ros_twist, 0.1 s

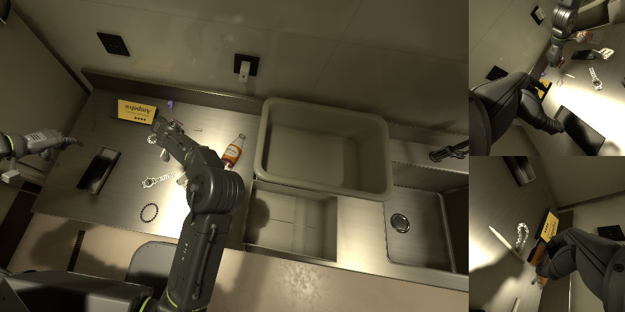R 624 4 899, 47 -13 -88, 27 96 0, 22, tips 13 21 105, 20 56 105, 6 55 105, -8 34 53, -18 33 49. L 423 201 1053, -1 0 -100, -86 50 0, 48, tips 13 2 104, 13 -80 105, 5 -37 62, -9 -34 55, -18 -33 50. Base. Camera 249 -282 1666, 38 2 -92, 16 -99 5

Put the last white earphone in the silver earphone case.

right_twist: {linear: {x: -0.182, y: 0.196, z: -0.037}, angular: {x: 0.06, y: -0.04, z: -0.07}}
right_gripper: {position: 0.019}
right_thumb: {thumb_x: 0.000, thumb_y: 0.000, thumb_z: 0.000}
right_index: {index_x: 0.000, index_y: 0.000, index_z: 0.000}
right_middle: {middle_x: 0.000, middle_y: 0.000, middle_z: 0.000}
right_ring: {ring_x: 0.000, ring_y: 0.000, ring_z: 0.000}
right_little: {little_x: 0.000, little_y: 0.000, little_z: 0.000}
left_twist: {linear: {x: 0.000, y: 0.000, z: 0.000}, angular: {x: 0.00, y: 0.00, z: 0.00}}
left_gripper: {position: 0.048}
left_thumb: {thumb_x: 0.000, thumb_y: 0.000, thumb_z: 0.000}
left_index: {index_x: 0.000, index_y: 0.000, index_z: 0.000}
left_middle: {middle_x: 0.000, middle_y: 0.000, middle_z: 0.000}
left_ring: {ring_x: 0.000, ring_y: 0.000, ring_z: 0.000}
left_little: {little_x: 0.000, little_y: 0.000, little_z: 0.000}
cmd_vel: {linear: {x: 0.000, y: 0.000}, angular: {z: 0.00}}
